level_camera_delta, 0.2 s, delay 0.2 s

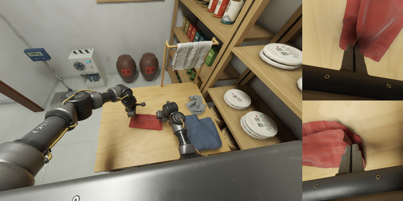R 74 773 373, -20 97 13, 98 20 1, 2. L -129 760 412, 3 99 10, -3 10 -99, 2. Base. Head -9 54. Camera 1625, 0 81 58, 100 0 0

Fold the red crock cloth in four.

R502522515498501498498 L501534520497501501502 B500500500 E499500
